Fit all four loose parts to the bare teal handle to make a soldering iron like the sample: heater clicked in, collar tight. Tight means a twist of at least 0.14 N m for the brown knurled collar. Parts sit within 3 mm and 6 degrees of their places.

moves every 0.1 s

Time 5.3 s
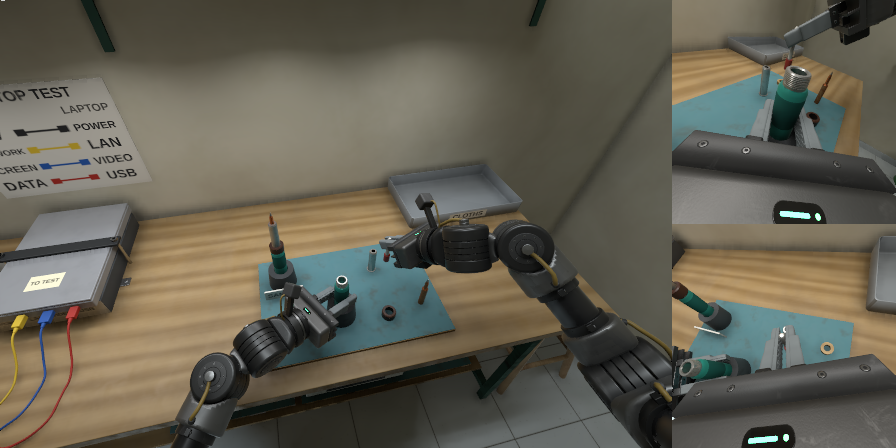C544 R525629371452562562579500562007e602615292 L507645349573519566567500426029e435647246

R461473466499498500500e483487522
R461473466499498500500e488472531
R461473466e491457538
R464476467500498500500e490449539
R472486474e490458530
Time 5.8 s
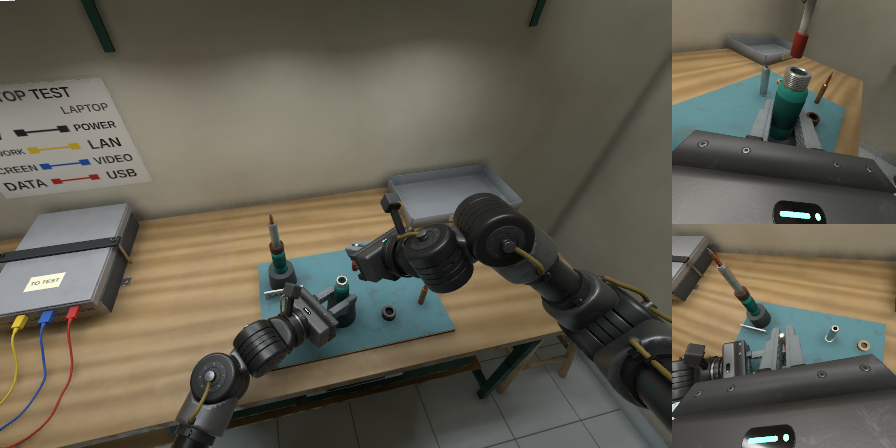C544 R506616353450561561577500564007e596600307 L507645349573519566567500426029e435647246

R481497482e492473518 L500500500
R490502491499499500500e495488508
hold
hold
hold
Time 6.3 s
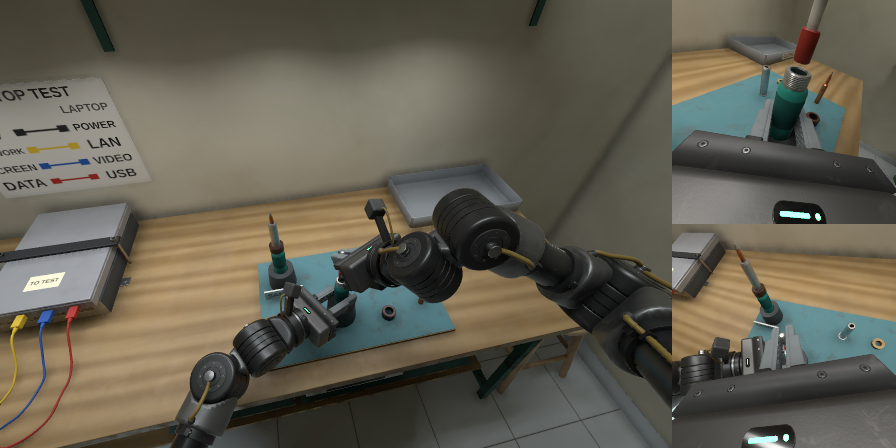C544 R501615348449562560576500565007e594593312 L507645349573519566567500426029e435647246

R500505500
R501510500e505503495
R501512500e507502495
R501510500500500500500e506501496
R500511500e504506495
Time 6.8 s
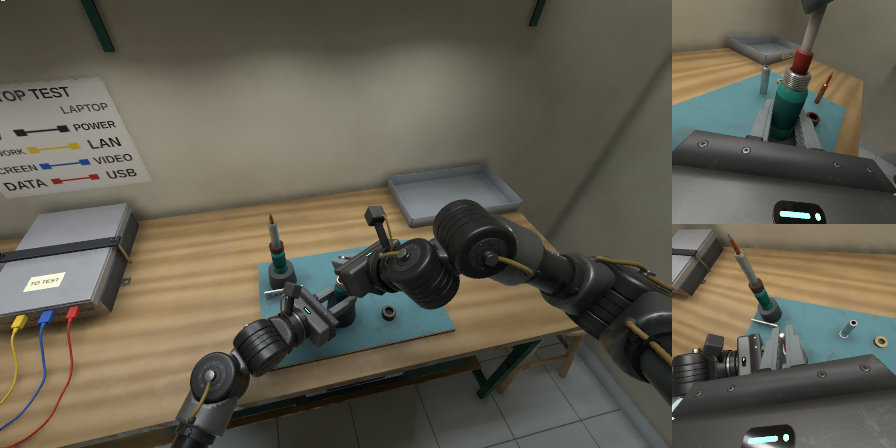C544 R501619349449562560576500565007e596594310 L507645349573519566567500426029e435647246

R499511501
R499511501
R500514501
R500514502
hold
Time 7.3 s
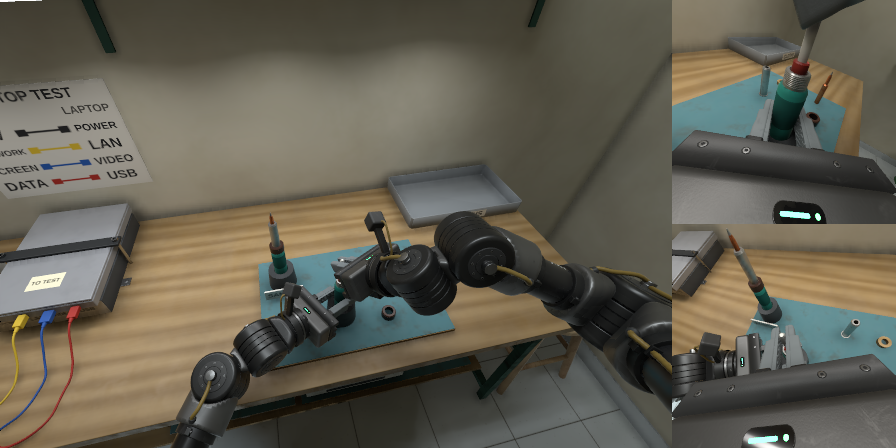C544 R500621349448560561576500564007e598597309 L507645350573519566567500426029e435647247

R500509501
R501504501
R501501501
R501497500
hold
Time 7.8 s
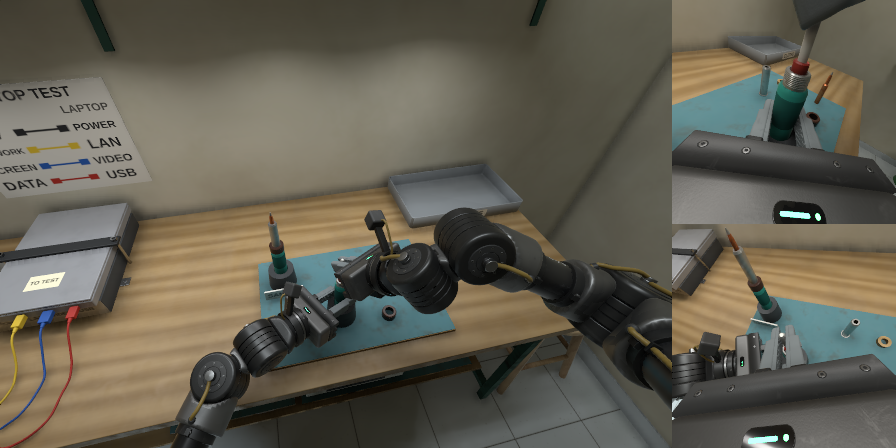C544 R501620348449561560576500565007e597596309 L507645349573519566567499426029e435647246

hold
hold
R501498500500500500523
hold
hold
